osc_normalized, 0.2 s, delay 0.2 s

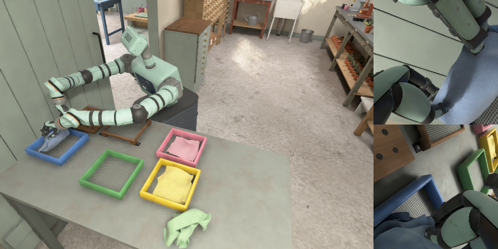R 681 -6 110, 48 -12 -87, -37 87 -33, 0, tips 11 34 103, 17 45 104, 4 47 105. L 769 38 109, 48 -13 -87, -37 87 -33, 0, tips 13 -33 103, 17 -46 104, 4 -46 104. Base. Camera 852 1052 858, -56 -54 -63, -72 69 4

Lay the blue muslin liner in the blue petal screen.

[-0.019, 0.059, -0.078, 0.027, 0.039, 0.015, 1.00, 0.000, 0.000, 0.000, 0.000, 0.000, 0.000, 0.000, 0.000, 0.000, -0.019, 0.056, -0.072, 0.027, 0.050, -0.004, 1.00, 0.000, 0.000, 0.000, 0.000, 0.000, 0.000, 0.000, 0.000, 0.000, 0.000, 0.000, 0.000]
